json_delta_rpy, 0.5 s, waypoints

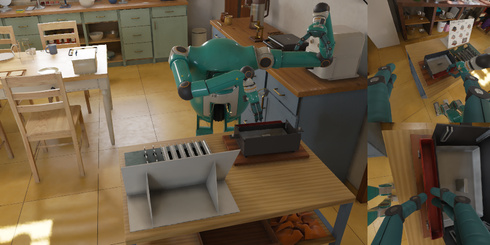R 367 175 117, 17 27 -95, 97 14 21, 7, tips 0 -12 145, 12 11 147, -12 12 146. L 269 421 430, 72 -26 -65, -24 -96 12, 126, tips 0 75 145, 12 -74 147, -12 -74 147. Base. Camera 1813 -82 940, -86 -7 -51, -6 100 -3

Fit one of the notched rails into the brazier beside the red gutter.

{"right": {"position": {"x": 94.4, "y": -176.3, "z": 47.9}, "rotation": {"roll": -4.1, "pitch": 5.8, "yaw": -30.8}, "grip": 0.07, "thumb": {"thumb_x": 0.0, "thumb_y": -1.5, "thumb_z": 0.0}, "index": {"index_x": 0.0, "index_y": 1.0, "index_z": 0.0}, "middle": {"middle_x": 0.0, "middle_y": 1.1, "middle_z": 1.0}}, "left": {"position": {"x": 0.2, "y": -0.3, "z": -0.2}}}
